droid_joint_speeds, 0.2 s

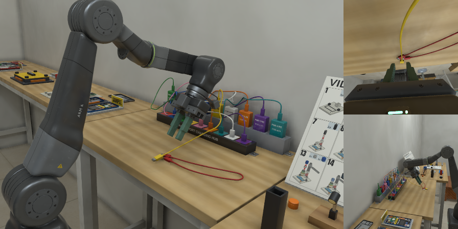R joints 2 30 72 2 111 4, 452 -69 66, -55 4 -84, -9 -100 0, 30. Torso joints 226. Base. Camera -130 -672 385, 65 70 -29, 74 -67 4

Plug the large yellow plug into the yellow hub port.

[0.04, 0.16, 0.12, 0.01, 0.12, 0.00, 0.73, 0.000, 0.000, 0.000, 0.00]
